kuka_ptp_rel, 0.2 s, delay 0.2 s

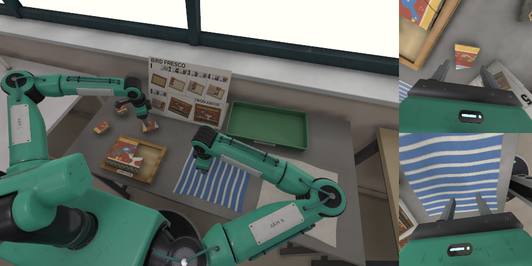R joints 93 53 -82 135 98 -96 -11, 400 -195 100, 0 0 -100, -100 -6 0, 49. L joints 114 38 -115 106 105 -76 2, 562 169 82, 1 0 -100, 87 49 1, 74. Torso joints 493. Base. Camera 95 -302 838, 51 21 -84, 31 -95 -4

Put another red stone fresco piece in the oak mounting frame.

R: PTP_REL {A1 -0.40, A2 6.43, A3 0.58, A4 -2.06, A5 -0.49, A6 -0.62, A7 -7.71}
R: GRIP(41.6)
